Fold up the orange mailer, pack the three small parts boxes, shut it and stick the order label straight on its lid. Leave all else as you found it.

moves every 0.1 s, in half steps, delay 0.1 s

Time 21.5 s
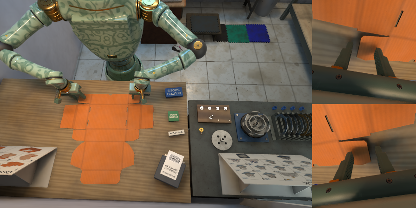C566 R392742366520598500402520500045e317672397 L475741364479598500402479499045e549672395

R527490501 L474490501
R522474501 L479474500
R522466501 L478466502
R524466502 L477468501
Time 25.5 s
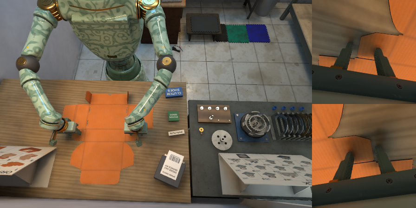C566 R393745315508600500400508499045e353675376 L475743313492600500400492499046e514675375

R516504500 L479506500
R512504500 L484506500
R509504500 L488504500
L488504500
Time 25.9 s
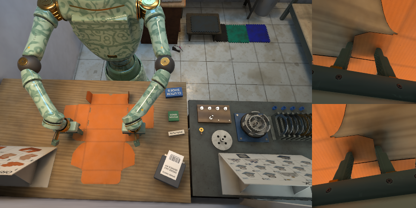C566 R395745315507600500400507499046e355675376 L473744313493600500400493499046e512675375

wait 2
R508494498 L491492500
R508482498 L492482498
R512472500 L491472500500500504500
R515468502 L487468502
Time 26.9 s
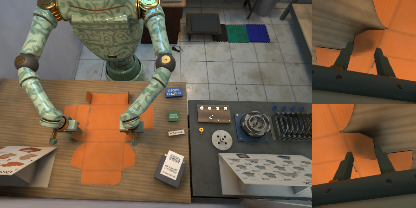C566 R397736314507600500400507500046e355671375 L471735312492600500400492499046e512670374

R492494502500500488500 L508496502500500512500
R458518501499500481500 L541518500501500519500
R458540501499500481500 L543540501499500518500
R478552502500500488500 L521552503500500512500
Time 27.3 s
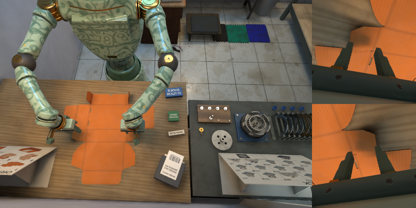C566 R395735314515599500401515500045e350671376 L473734312485599500401485499045e517671375

R504540500 L496540502501500507500
R523516499499500497500 L477514501
R525490500 L474490501
R521474503500500500500e508480493 L478474502e491480492
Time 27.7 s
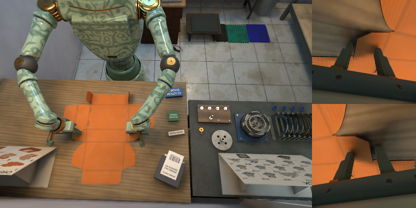C566 R395743314521598500402521500045e350677378 L473742313479598500402479499045e517676376

R524466502 L477466501
R527466501 L474466501
R529468502501500498500 L469468501
R534468501500500496500 L465470501500500504500
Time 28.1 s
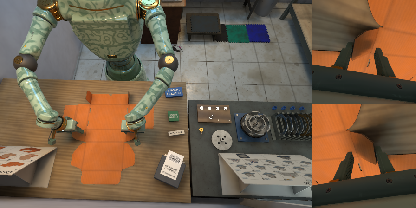C566 R400737314521598500402521500045e352673376 L468735313479598500402479499045e515672375

R541470500499500493500 L459472500501500507500
R546476501499500490500 L456474500500500509500
R547486502501500487500 L453486501499500513500
R547498502500500484500 L453498501500500516500
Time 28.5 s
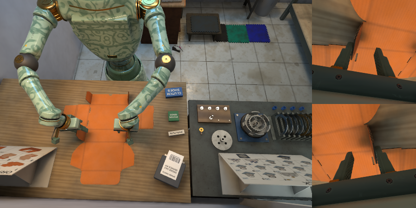C566 R409731314525597500403525500045e355671375 L460729312475597500403475499045e512670374

R545510502500500484500 L455510502500500516500
R538518501499500486500 L458518501500500516500
R534524501499500486500 L465524501498500515500
R530528501499500486500 L469528501499500513500
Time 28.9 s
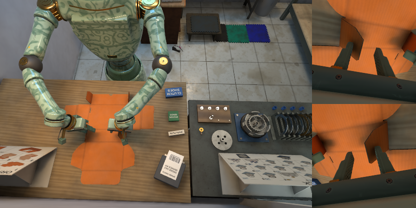C566 R418732314536593500407536500045e359674375 L450731312463593500407463499045e508674374

R522528501 L478528502
R516526500 L486524501
R509518500 L492518502
R503510502 L495512501
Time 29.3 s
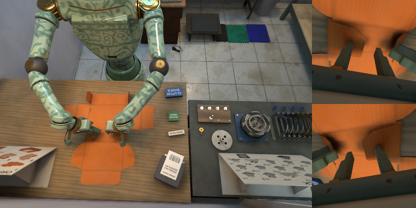C566 R423738314542591500409542500045e362679375 L445737312458591500409458499045e505678374

R502504501
R499498502 L502496501
R488478500501500503500 L511478501499500497500
R475458500501500507500 L525458500499500493500
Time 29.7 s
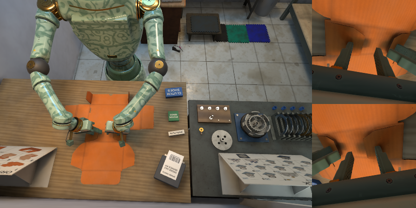C566 R424739315542591500409542499045e363679376 L444738312458591500409458500045e504679374

R460454502499500513500 L543454501499500486500
R446464511500500521500 L556464511500500479500
R445480549502500522500e432468510 L555480550502500480500e567468511
R447496589501500519500 L554498591501500482500
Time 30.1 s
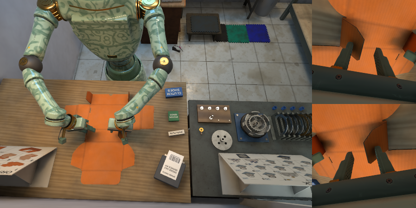C566 R415731315532595500405532499045e357673375 L453730313468595499405468500045e511673374

R425514591502500517500 L575514591501500482500
R398526566503500515500 L601524569503500483500
R384534547503498515500 L616532547503500486500
R383534539501498514500 L615534540503502486500
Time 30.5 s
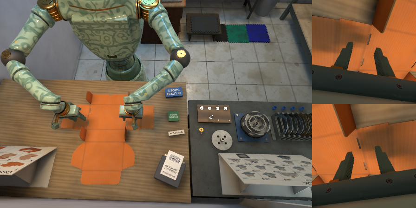C566 R398733332519598499402519500045e336670382 L470732330481598499402481499045e531669381

R391532537501500514500 L610532537501502487500
R407528530502500513500 L592528532501500489500
R446524518 L552524518502500492500
R483522506 L518522505
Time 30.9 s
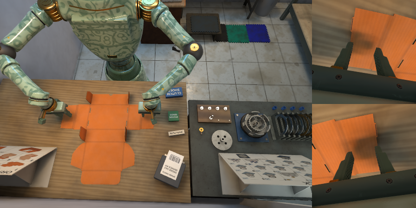C566 R375740339510600499400510499045e322671392 L493739338490599499401490499045e546671391

R500518500 L500516500
R504514500 L495512501
R508508502 L492510502
R511506501 L488506500
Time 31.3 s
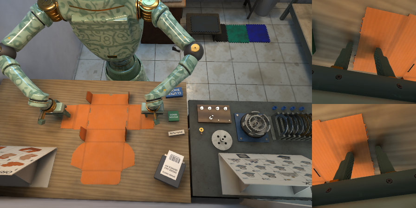C566 R373744340509600500400509499045e322673393 L495743338492600500400492499045e546672392

R515506502 L484504500
R522506501 L481504501
R522504501 L484504500
R516504500 L487504499
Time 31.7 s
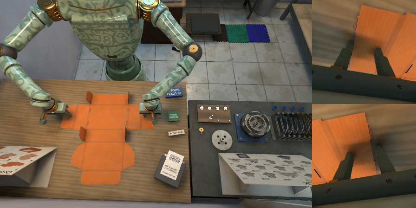C566 R375745340507600500400507499046e323673392 L492743339493600500400493499046e544672390

hold
R512504500
hold
hold
R510494499 L492492498
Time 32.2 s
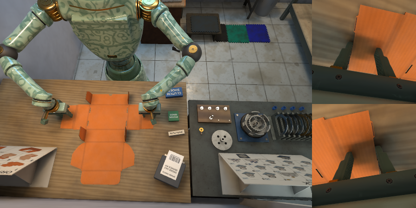C566 R376745340507600500400507500046e324673391 L492744339494600500400494499046e543672390

R511482497 L493482496
R513472498 L489472499
R515468502 L485468503
R520466502 L478466502
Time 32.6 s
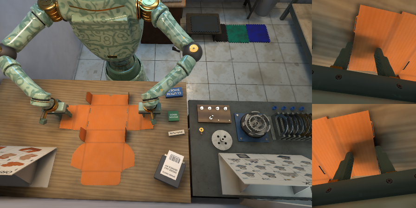C566 R376741339507600500400507499046e324672391 L492740338493600500400493499046e544671390

R524464502 L475464500
R531462502 L469462501
R529468502 L471468502499500506500
R496490500501500487500 L504492500499500513500
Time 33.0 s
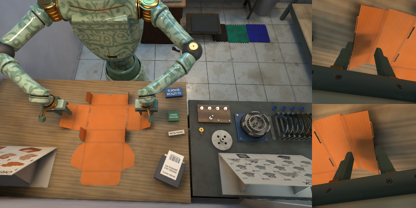C566 R380733339507600500400507500046e324668390 L488732338493600500400493499046e543667388

R461518501500500479500 L541520500500500521500
R458546501500500484500 L543546501500500516500
R476558502 L524558502
R500542500498500499500 L497542501
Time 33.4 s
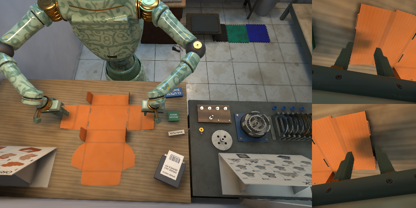C566 R374739340517599501401517500045e320671394 L494738338483598500402483499045e548670393

R523516499 L477514501
R527490501 L473488503
R522474501 L478474502
R529466502500500500500 L471468502500500500500
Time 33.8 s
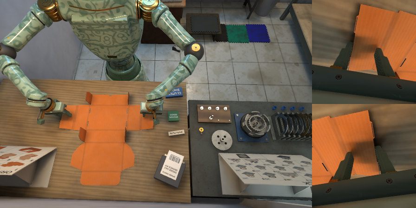C566 R377741339516599500401516500046e321673394 L491740338484599500401484499047e546673392

R536468502502498501500 L465468501501500498500
R538474501500498504500 L461474501500502496500
R534478501500500509495e526476475 L466478499500500491495
R535488504500500512500 L467486502500500488500
